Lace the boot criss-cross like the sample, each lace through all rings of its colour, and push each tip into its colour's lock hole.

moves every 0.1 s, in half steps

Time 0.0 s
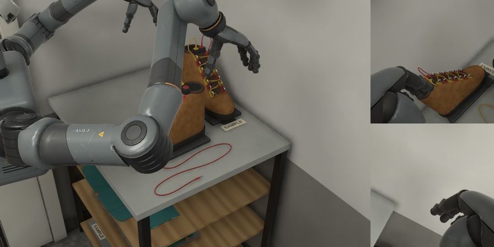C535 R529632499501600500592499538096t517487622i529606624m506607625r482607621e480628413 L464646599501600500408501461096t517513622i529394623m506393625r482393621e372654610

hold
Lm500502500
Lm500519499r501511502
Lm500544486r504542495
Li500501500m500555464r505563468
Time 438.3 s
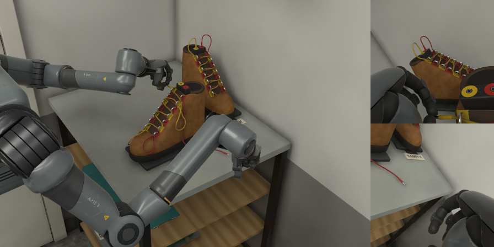C535 R541710487500600500545500589006t517530607i525562609m506544575r487540567e462695421 L484686570527595515469524408000t517460606i524447608m506456567r487458560e378673563

R500498518500504500500 L477520534471490532500e514484505
R498498542500510500500 L474526537460490537500t501498500i500502499e521484501
R495498573500516500500 L470532538448498533500i500503498m500500499r500500499
R494496602500522500500 L466538539443508526500
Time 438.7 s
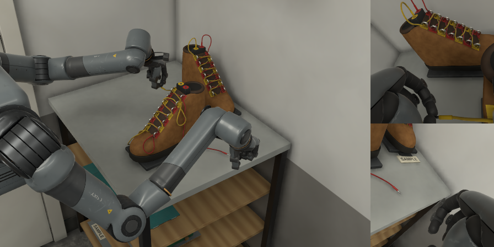C535 R541710499500600500553500584006t517530607i525562609m506544575r487540567e462694427 L477693577502599483471484406000t517460607i524447608m506456566r487458559e381671564

R492496621500526500500 L465542542442520514500
R490500626500528500500e512474565 L465548542444530499500m500500501r500500501
R486516621502530500500e515472552 L462552540452536487500
R485536609501530498500e513472544 L460556539462542478500m500500502
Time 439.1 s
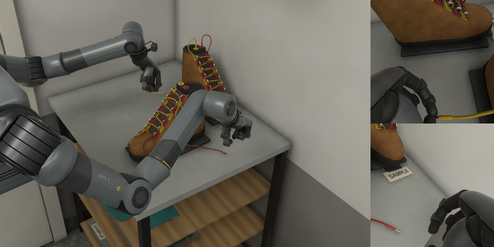C535 R538712525499600500570500571006t517530607i525562609m506544575r487540567e465689441 L469704585495584447449452429000t517460607i524447608m506456567r487458560e374672565

R480560587501526498500e511480530 L458560539481546474500r500500501
R480576562500524500500e508486517 L456564540501548471500
R486576534502518500500e500496510 L455562536524542473500
R491564515502510500500e499500502 L456558531544532477500
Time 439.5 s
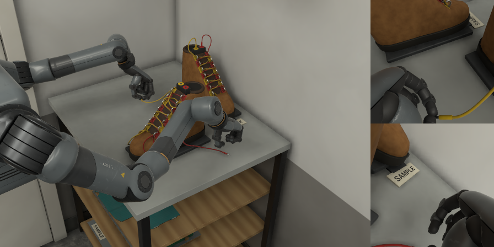C535 R535727538500600500580500559006t517530607i525562609m506544575r487540567e466685447 L459718594495589455420469448000t517460607i524447608m506456568r487458560e362677565

R495548503e501500496 L461552524555524482500
R498530499e505500495 L467546516559516488500
R500514498 L488540501551510492500
R501506498 L508536484536506495500
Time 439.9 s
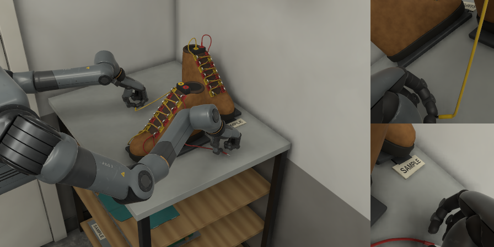C535 R534732538500600500581500559006t517530607i525562609m506544575r487540567e467685446 L454728597499600494413496451000t517460607i524447608m506456568r487458560e348682561

R502502500 L530530464520502497500
L542524455
L543522457
L533520465500500502500
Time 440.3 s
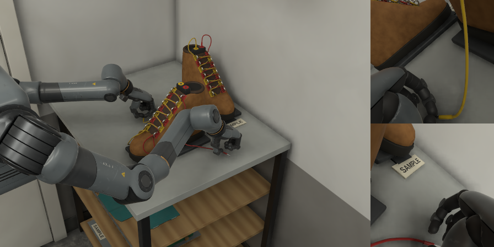C535 R535733538500600500581500559006t517530607i525562609m506544575r487540567e467685446 L463733589500600500413500451000t517460607i524447608m506456568r487458560e352687557

L520516479m500500499r500500499
L510512489t501499500i500502499
L503506497t500499500i500501500r500500499
Lt500501500i500499500m500500501r500500501
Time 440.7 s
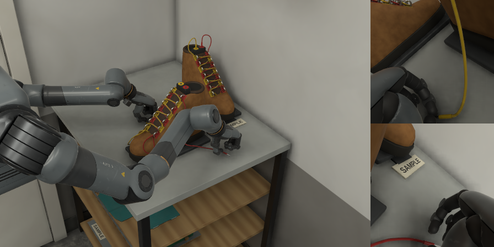C535 R535733538500600500581500559006t517530607i525562609m506544575r487540567e467685446 L465735587499600500413499451000t517460607i524447609m506456567r487458559e355688556

Lt500502500i500499500m500500501r500500501
Lt500503500i500498500
Lt500505500i500495500m500500502r500500501
Lt500507500i501492500m500500504r500501504
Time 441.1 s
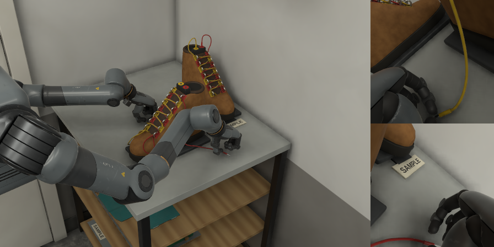C535 R535733538500600500581500559006t517530607i525562609m506544575r487540567e467685446 L465735587499600500413499451000t517464607i525443609m506456569r487458561e355688556

Lm500500505r500501505
Lm500500504r500501504
Lt500502501
Lm500500502r500500501
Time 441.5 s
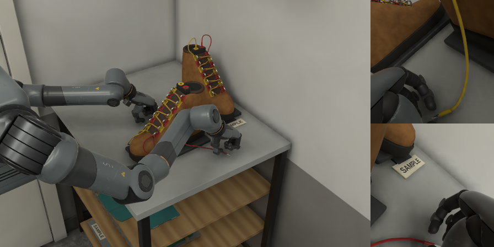C535 R535733538500600500581500559006t517530607i525562609m506544575r487540567e467685446 L465735587499600500413499451005t517469607i525438609m506456574r487460566e355688556

L500498498m500500501r500500501
L499496496
L499492488
L497488480
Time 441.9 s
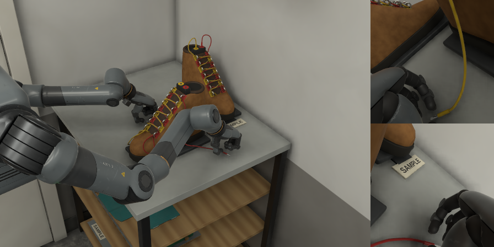C535 R535733538500600500581500559006t517530607i525562609m506544575r487540567e467685446 L465734585499600500413499451006t517469608i525438609m506456575r487460566e355688555

L496490476
L494492477
L496496484
L501498494
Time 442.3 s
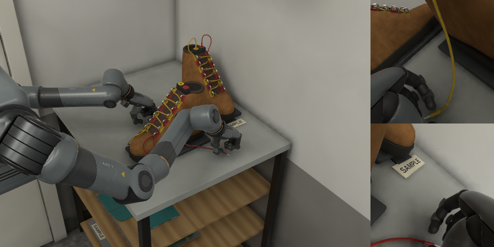C535 R535733538500600500581500559006t517530607i525562609m506544575r487540567e467685446 L464733581499600500413499451006t517469608i525438609m506456575r487460566e353689555

hold
L500500500
hold
hold
R498500500 L501500498500494500500
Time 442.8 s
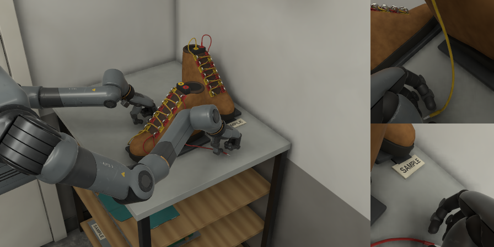C535 R535733538500600500581500559006t517530607i525562609m506544575r487540567e467685446 L464733581499600500413499451006t517469608i525438609m506456575r487460566e353689555

R497502503 L507502496500480498500
R495504505500502500500 L511504493500472498500
R496502507 L511502493502470500500
R496502507500502500500 L511502493502470500500
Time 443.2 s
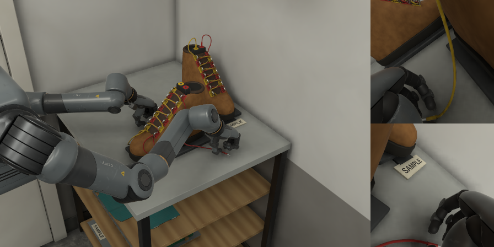C535 R534733539500600500582500558006t517530607i525562609m506544575r487540567e466685447 L466733580500600500425500434006t517469608i525438609m506456575r487460566e357692551

R496502507 L509502494500468500500
R497502505 L507502494500476500500
R498502500 L505502497
R498504500 L501508498
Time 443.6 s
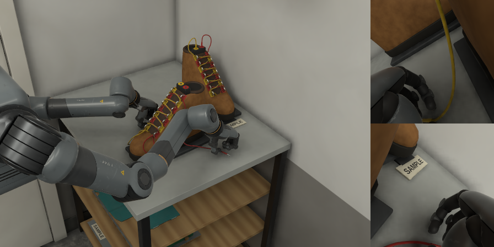C535 R533734540500600500582500558006t517530607i525562609m506544575r487540567e466685448 L468734579501600500435500424006t517469608i525438609m506456575r487460566e361694547

R500508500 L500512498500500500500
R500508500 L498512500
R500502500 L500508500
L500506500
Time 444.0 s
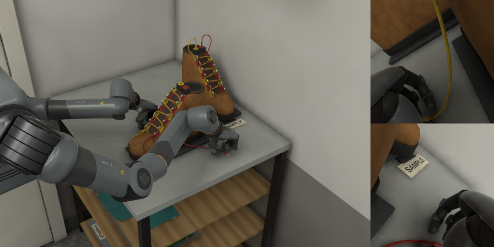C535 R533735540500600500582500558006t517530607i525562609m506544575r487540567e466685448 L467736579501600500435500424006t517469607i525438609m506456575r487460566e361695547

R500500500
Lt501500500
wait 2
Lt501501501
R500502500 Li500499501
hold
R500504500 Lt500501501
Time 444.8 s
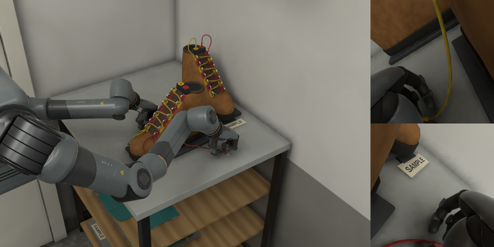C535 R533735540500600500582500558006t517530607i525562609m506544575r487540567e466685448 L467736579501600500435500424005t518469607i525438608m506456575r487460566e361695547

hold
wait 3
R502502500
Li500498501
R500502502
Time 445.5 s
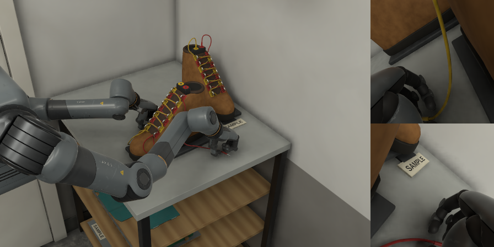C535 R533736540500600500582500558006t517530607i525562609m506544575r487540567e466685448 L467736579501600500435500424005t518469607i525438609m506456575r487460566e361695547

R500502502 Lt499501502i500498502
hold
hold
Lt499502501
hold
R500502500
hold
R500502500 L498506500
R500504500 Li500499501
Li500499500
Lt500502500
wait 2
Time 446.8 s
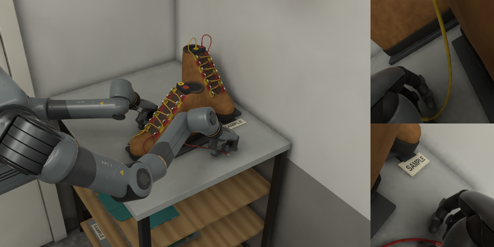C535 R533736540500600500582499558006t517530607i525562609m506544575r487540567e466685448 L468736579501600500435500424006t517469607i525438609m506456575r487460566e361695547

Lt500502501
Rt500504500i500495500 Lt500496500i500505500
hold
Rt500504500i500495500 Lt500496500i500505500
Rt500503500i500495500 Lt500497500i500505500
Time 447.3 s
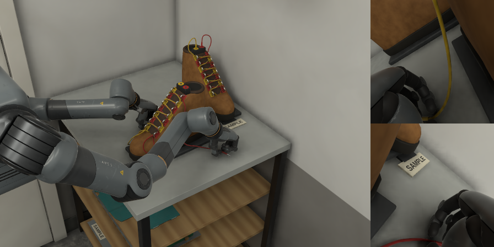C535 R533736540500600500582500558000t517534607i525557609m506544575r487540567e466685448 L467736579501600500435500424000t517466607i525443609m506456575r487460566e361695547

Ri500495500 Li500505500
Rt500502500i500495500 Lt500498500i500505500
Rt500503500i500496500 Lt500497500i500504500
Rt500503501i500496500 Lt500497501i500504500
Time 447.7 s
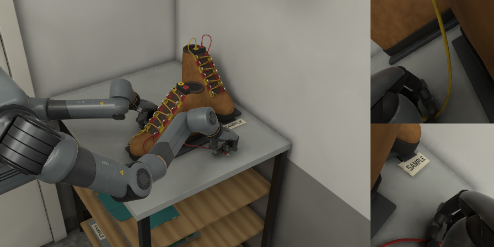C535 R533736540500600500582500558000t517537607i524551609m506544575r487540567e465685448 L467736579501600500435500424000t517464607i524448609m506456575r487460566e361695547

Rt500504500i500496499 Lt500496501i500504500
Rt500504500i500495499 Lt500496500i500504499
R502504501t500501499i500498499 L500504502t500495500i500504499
Rt501504498i500495497m500500498r500500498 Lt500499499i500502499
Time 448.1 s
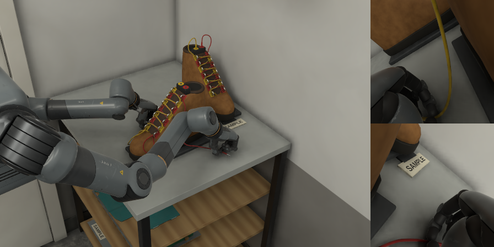C535 R533736540500600500582500558000t517537608i524551610m506544575r487540567e466685448 L467736578501600500435500424000t517462608i524450610m506456575r487460566e361695547

Rt501508496i500493495m500500497r500500497 Lt501496498i500504497m500500499r500500499
R500502500m500500497 Lt501493496i500507495m500500497r500500497
Rm500500497r500500497
Rm500500497r500500497 Lt501493497m500500497r500500497
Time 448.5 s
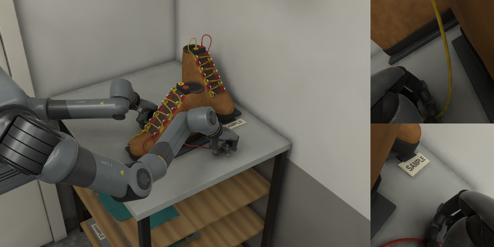C535 R533736540500600500582500558000t518537608i524551609m506544571r487540563e466685448 L467736579501600500435500424000t517462607i524451608m506456572r487460564e361695547

Rm500500497r500500497 Lm500500497r500500497
Rm500500497r500500497 Lm500500497r500500497
Rm500500497 Lm500500497r500500497
Rm500500497r500501497 Lm500500497r500500497
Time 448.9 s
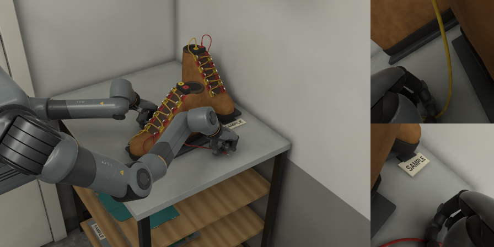C535 R533736540500600500582500558000t518537608i524551609m506544567r487541559e466685448 L467736579501600500435500424000t517462607i524451608m506456568r487460560e361695547

R502494500m500500497 L500494500m500500497
R502484500m500500497 L500484500m500500497r500499498
R500476500m500501498r500501499 L500478500m500500497
R500476500 L500476500m500499498r500499499
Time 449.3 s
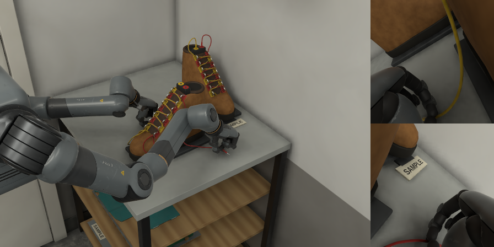C535 R533733540500600500582500558000t518537608i524551609m506544564r487542557e466685448 L467733579501600500435500424000t517461607i524451608m506456564r487459558e361695547

R500484500r500501499 L500484500r500499499
Lr500499499
Lr500499499
hold
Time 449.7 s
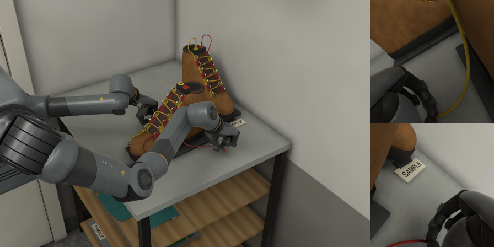C535 R533731540500600500582500558000t518537608i524551609m506545564r486543556e466685447 L467731579500600500435500424000t517461607i524451608m506455564r486457556e361694547

hold
R499482496503494495500 L503482503502502500500
R500458492506484490500 L508460508503506497500
R502428483511472485500 L512428516502514493500
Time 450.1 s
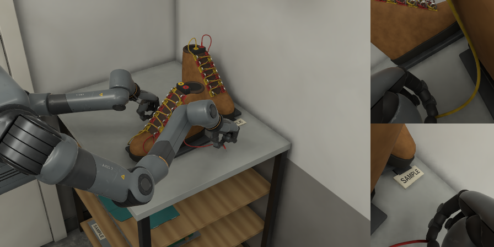C535 R533725539505600504576494564000t518537608i524551609m506545564r486543556e467686444 L469725580502600501432502426000t517461607i524451608m506455564r486457556e362693549

R500400475516462480500 L515402521504520493500
R497384472516456480500 L520384522504522493500
R493378473515454484500 L519380520504524493500e515458544
R490376476512454491500 L521376518505528495500
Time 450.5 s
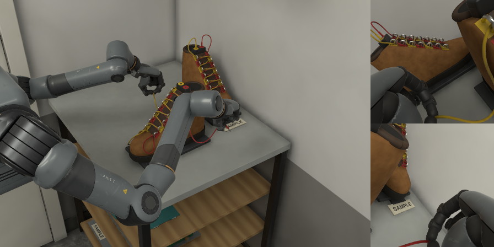C535 R533700533515597519550476583000t518537608i524551609m506545564r486543556e472686430 L473700585508600504421509440000t517461607i524451608m506455564r486457556e364686557

R485376479509458496500 L520376514505530497500
R477376483507462502500 L518376506505530497500
R471378482504466509500 L514376499508530498500
R469376483501472514500 L511374493508532500500
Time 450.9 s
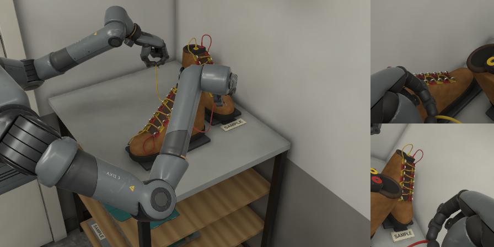C535 R527673529507596526526473593000t518537608i524551609m506545564r486543556e480678425 L477672585511599507409513461000t517461607i524451608m506455564r486457556e370675565

R468378485499478515500 L508374492507532502500
R464378488497484515500 L503376489506530501500
R464378488497490513500 L498376484508528498500
R464378486500494508500 L491376482507524496500
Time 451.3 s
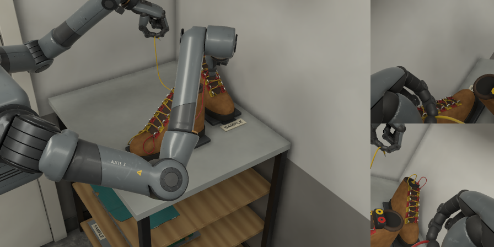C535 R520649527496597525519476595000t518537608i524551609m506545564r486543556e487666429 L477648583512599510403514481000t517461607i524451608m506455564r486457556e378661570

R462378487503500503500 L485376479507520494500
R462380487503506497500 L480376476508516492500
R462380487503508489500 L476378477512512489500
R462380487505512480500 L472378476513508485500
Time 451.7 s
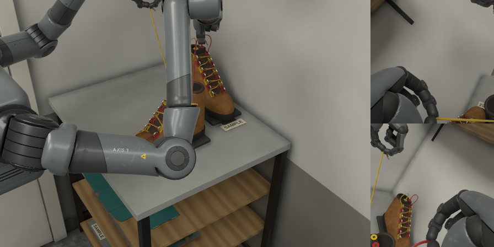C535 R511619523502596528522472594000t518537608i524551609m506545564r486543556e492653433 L473618577521596516403522496000t517462608i524450609m506455564r486457556e383648573

R460380487506516474500 L467378473512504481500i499507495
R458380490506520466500 L462380472513500478500
R458384490507522461500 L463384474515498478500
R466394488506520466500 L466398479514498480500
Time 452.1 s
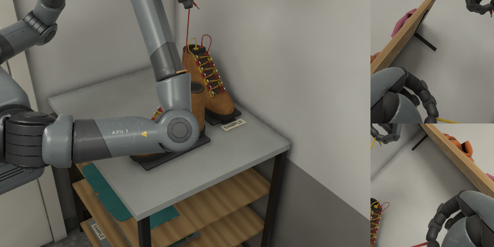C535 R503593521530590531527461588000t517537608i524551609m506545564r486543556e494637436 L465592572536589526407538499000t517462608i524450609m506455564r486457556e384637574

R476410487504514472500 L471414484511496485500
R488432486501508485500 L480432493506498492500
R497450486 L487450499503500497500
R500464492500500498500 L492464502
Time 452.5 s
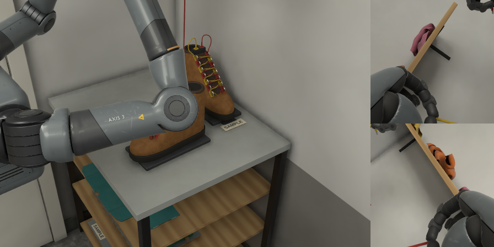C535 R501579518540587529528458586000t517537608i524551609m506545564r486543556e494625439 L461578571541586531410543500000t517462608i524450609m506455564r486457556e385629574

R501474494 L492474502
R501486496 L494486501
R499494496
hold
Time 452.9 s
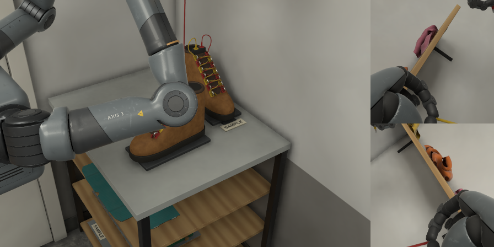C535 R502576517541586529527458586000t517537608i524551609m506545564r486543556e493622439 L460575571541586531410543500000t517462607i524450609m506455564r486457556e386626573

L500500500
hold
hold
R506516499499496502500t501510495i499491494 L500516508494502499500t501491496i499509494r500500501
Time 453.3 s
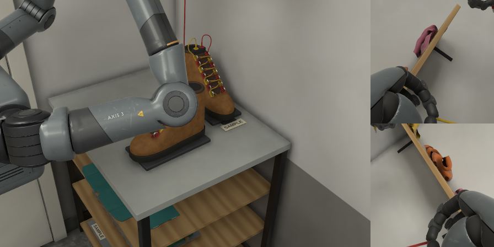C535 R502577517541586529527458587000t517537608i524551609m506545564r486543556e493622439 L461576571541586530410543500000t517462607i524450609m506455564r486457556e386626573

R515538494495490505500t502516491i499486489m500500501r500500501 L498536519486504501500t503485492i499514489m500500501
R531568490488480509500t504520488i499482486 L500566535476508504500t504481488i499518485
R543594490482474513500i499482486 L502592549468510504500t504481488
R549608490481474515500t505520488m500500499 L504608557466510502500m500500499
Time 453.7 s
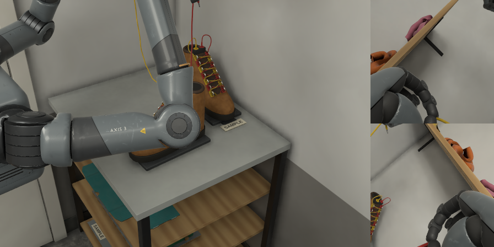C535 R509594515530592526516468594000t517538608i524549609m506545564r486543557e495632435 L461592579541591510409541497000t517461607i524451609m506455564r486457557e382638575

R549614488481478515500r500500499 L502614557467508502500r500500499
R545616489482486513500 L501616553474504502500t504481488
R541614492482492513500i499482485 L504616549480502501500i499518485
R537616499482498511500 L508616539484498500500
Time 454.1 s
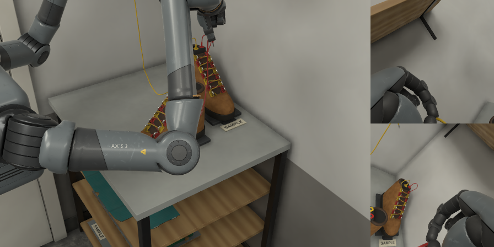C535 R518620513518597515509483598000t517538608i524549609m506545563r486543556e494645428 L461618590540591491408540493000t517461607i524451609m506455563r486457556e376656573

R533620508484504510500 L514620532487496499500
R524618521486508510500 L523620519490494500500
R512614534488510509500 L532618505492492500500
R500608549492508510500 L538616487493492498500
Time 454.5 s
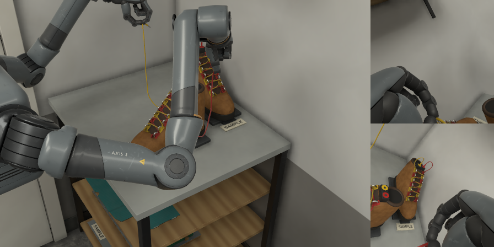C535 R522646519511599504515494599000t517538608i524549609m506545563r486543556e492655427 L468645593541590486409539485000t517461607i524451609m506455563r486457556e370672567

R483600564494504510500 L541614474491494498500
R465582576498500509500 L540610461489494498500e495564448
R451564588502494510500 L535606450487496497500
R442548592505488511500 L531600443485496497500
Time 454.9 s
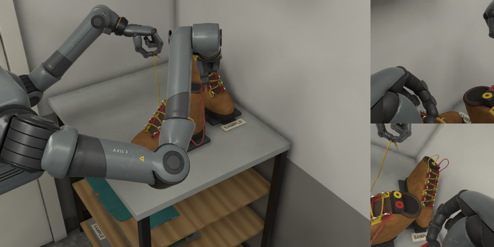C535 R514663536503600503513496599000t517538608i524549609m506545563r486543556e488662435 L476669584543588479411539478000t517461607i524451609m506455563r486457556e369686556

R438536591507484511500 L527594442485498497500
R443524580508486508500 L521574450487498497500
R454518563506490507500 L514550464489498498500
R467512543503494503500 L506524482
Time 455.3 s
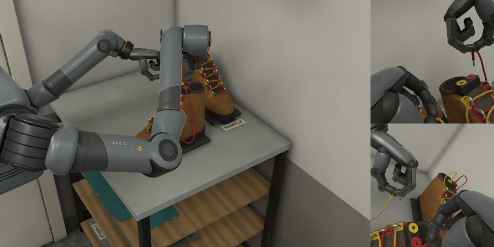C535 R502669552496600507504494600000t517538608i524549609m506545563r486543556e484663447 L481683574545585472411538473000t517461607i524451609m506455563r486457556e367694546

R479506526 L502510493
R489504513
R495502505502500500500
hold
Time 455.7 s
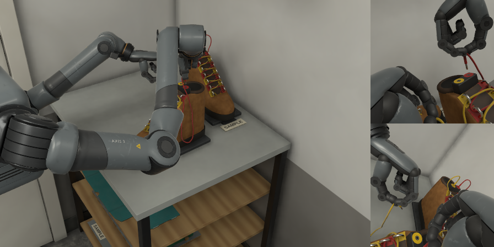C535 R500670555496600507504493600000t517538608i524549609m506545563r486543556e483663449 L481684574545585472411538473000t517461607i524451609m506455563r486457556e367695546

hold
hold
hold
hold
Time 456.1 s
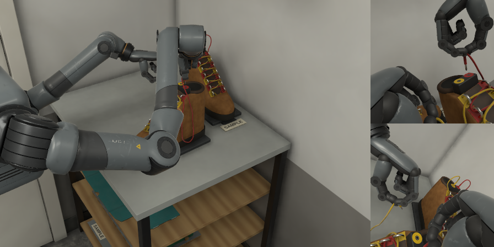C535 R500670555496600508504493600000t517538608i524549609m506545563r486543556e483663449 L481684574545585472411538473000t517461607i524451609m506455563r486457556e367695546

hold
hold
hold
hold
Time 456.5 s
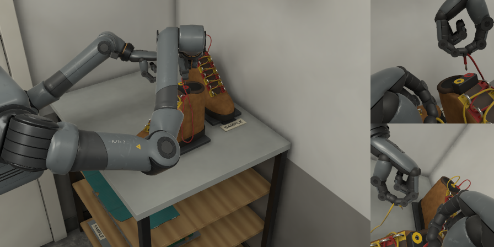C535 R500670555496600508504493600000t517538608i524549609m506545563r486543556e483663449 L481684574545585472411538473000t517461607i524451609m506455563r486457556e367695546

hold
hold
hold
L507500504498510500500
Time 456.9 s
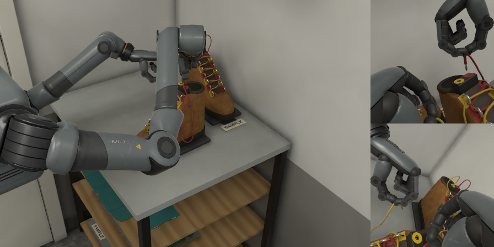C535 R500670555496600508504493600000t517538608i524549609m506545563r486543556e483663449 L481684574545585472411538474000t517461607i524451609m506455563r486457556e367695546

L517500512498522500500
L530500522500536502500
L540502529500548502500
L545500532500552502500
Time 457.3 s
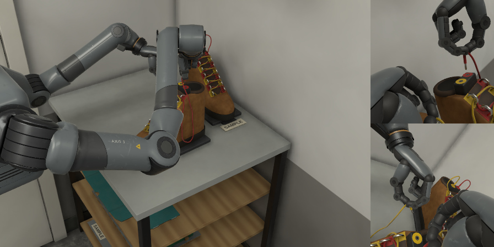C535 R500670555497600508504493600000t517538608i524549609m506545563r486543556e483663449 L488684579533585460407537502000t517461607i524451609m506455563r486457556e376685555

L542498529500550500500
L529498520500538500500
L517498510500522500500
L505500505
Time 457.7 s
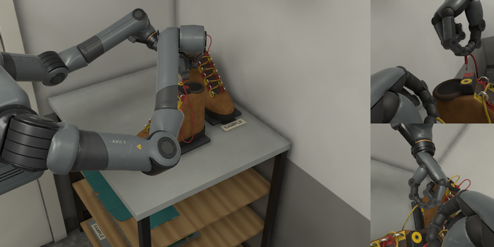C535 R500670555496600508504493600000t517538608i524549609m506545563r486543556e483663449 L493683582522585452410537525000t517461607i524451609m506455563r486457556e392667560

R498498500 L500500502500502500500
hold
hold
hold
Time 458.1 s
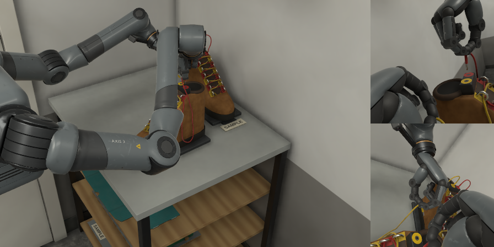C535 R500670555496600508504493600000t517538608i524549609m506545563r486543556e483663449 L493684582522585452410537525000t517461607i524451609m506455563r486457556e393666560

hold
hold
hold
hold
